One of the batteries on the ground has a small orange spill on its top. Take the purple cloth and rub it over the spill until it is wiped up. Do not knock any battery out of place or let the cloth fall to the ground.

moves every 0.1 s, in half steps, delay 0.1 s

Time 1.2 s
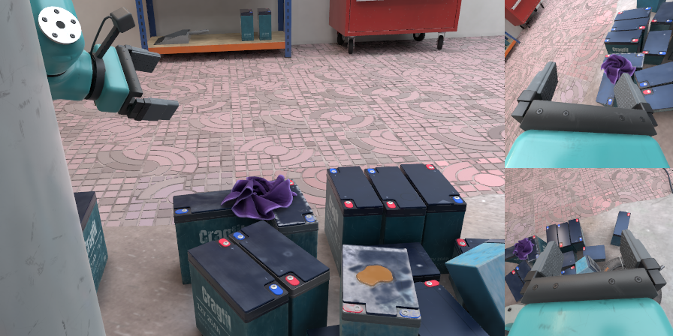C525 R608526392511542590599495490094 L463551435576531557534556425094

hold
L505506501497502502500
L516514504490506503497
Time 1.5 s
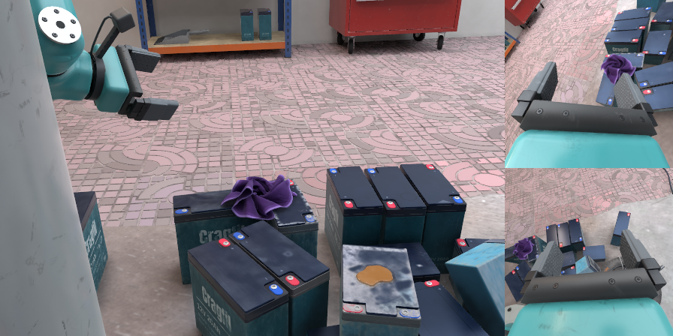C525 R608526392511542590599495490094 L463551435576532557533556424094

L534530511478512510500
L553548516464518518497
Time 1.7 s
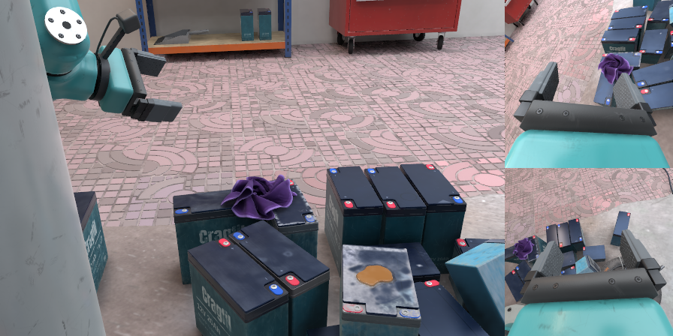C525 R608526392511542590599495490094 L467554436577538551528551419091

L568562521456520523500
L577572525451518531497
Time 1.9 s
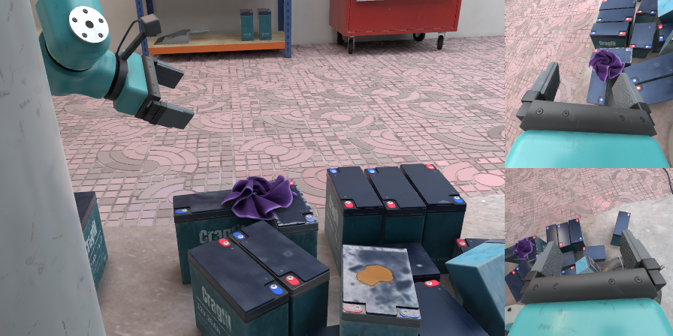C525 R608526392511542590599495490094 L474561439577552538518539410088

L579576526450512538500
L578574527452506541500
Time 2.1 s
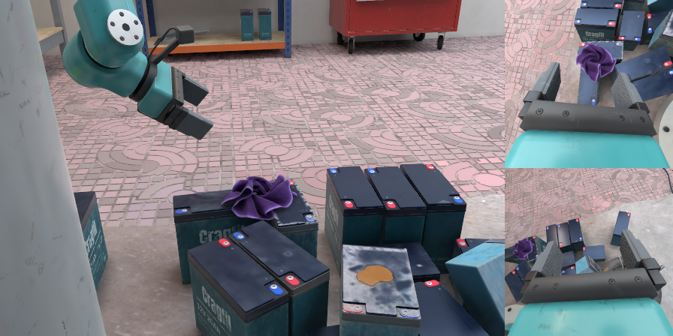C525 R608526392511542590599495490094 L482569442570567522509523403085

L570568526459498542500
L565564525468492541497
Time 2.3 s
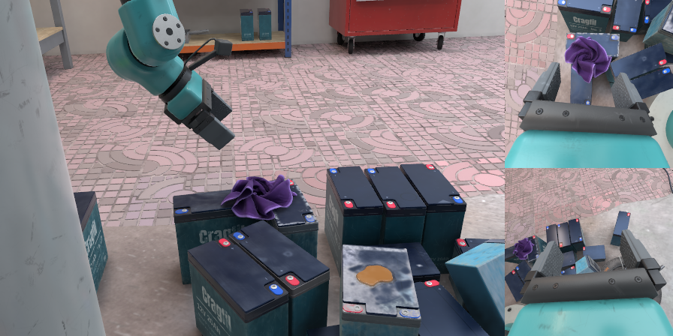C525 R608526392511543590599495490094 L488575444562577513506512401085

L552550519478492534500
L535532512485492522500
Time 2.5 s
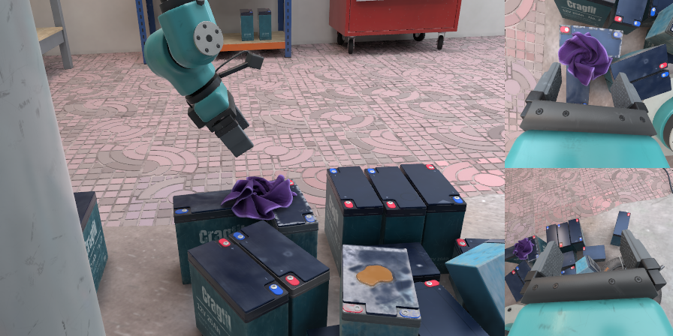C525 R608526392511543590599495490094 L496583447548588505509501400082

L516516507493494511500
L506506503499498505500
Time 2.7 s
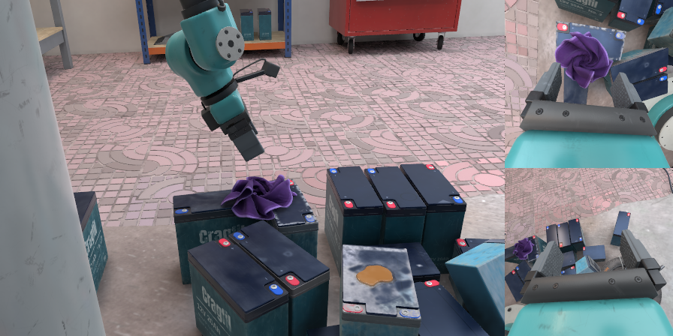C525 R608526392511542590599495490094 L498585448544590503511498401082

hold
hold
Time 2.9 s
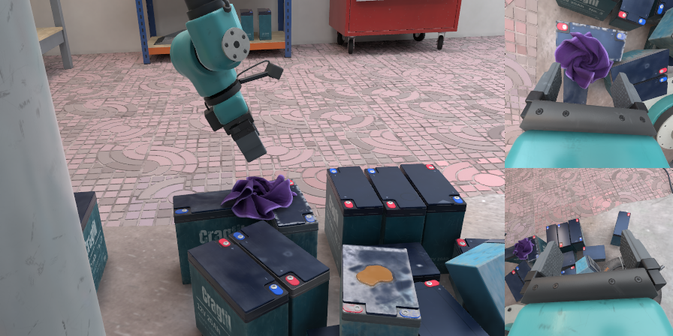C525 R608526392511542590599495490094 L499585448543590503512498401082

L498502501
L499512498
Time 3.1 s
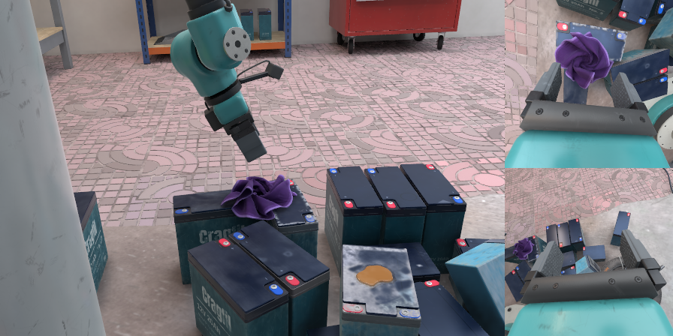C525 R608526392511542590599495490094 L499585448543590503511498401082

L497528495498502501500
L492552491
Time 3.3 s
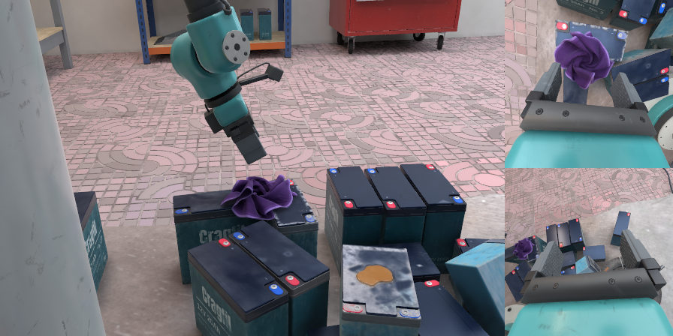C525 R608526392511542590599495490094 L498588447542591503511498401082

L490572487498500501500
L493576488501498502500
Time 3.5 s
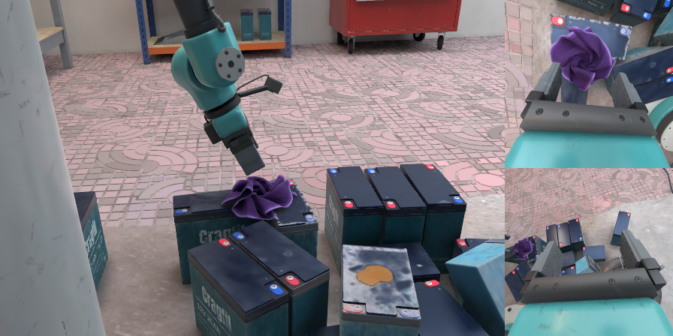C525 R608526392511542590599495490094 L497595446542591502511497401082

L494570494505496501500
L498552501507496500500
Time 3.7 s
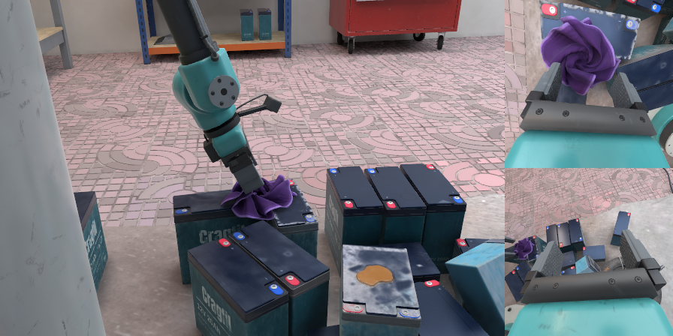C525 R608526392511542590599495490094 L497603445541591504512499401082

L498536501506496499500
L502518503
